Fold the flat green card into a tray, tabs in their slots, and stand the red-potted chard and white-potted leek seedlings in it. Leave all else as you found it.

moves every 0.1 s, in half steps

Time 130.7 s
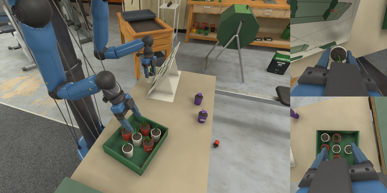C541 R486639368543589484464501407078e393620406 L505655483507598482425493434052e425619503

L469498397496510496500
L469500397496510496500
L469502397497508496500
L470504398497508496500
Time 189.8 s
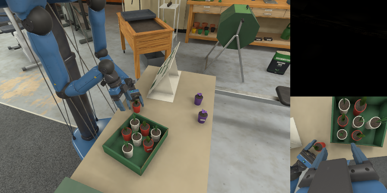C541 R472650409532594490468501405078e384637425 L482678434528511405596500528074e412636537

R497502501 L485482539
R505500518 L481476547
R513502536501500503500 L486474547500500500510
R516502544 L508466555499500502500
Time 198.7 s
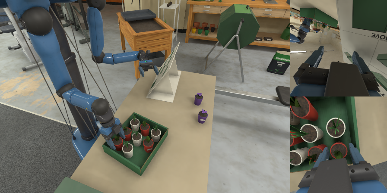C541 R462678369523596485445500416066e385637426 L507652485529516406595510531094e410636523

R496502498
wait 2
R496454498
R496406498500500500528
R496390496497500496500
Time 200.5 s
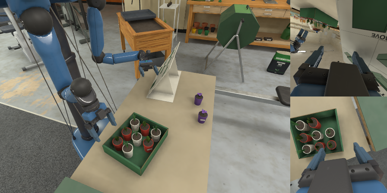C541 R454647362530593477445497416094e389637422 L507652485529516406595510531094e410636523

hold
hold
hold
hold
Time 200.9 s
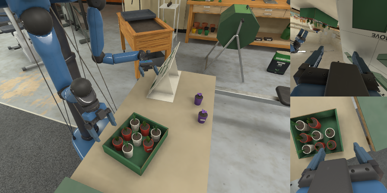C541 R454647362530593477445497416094e389637422 L507652485529516406595510531094e410636523

done
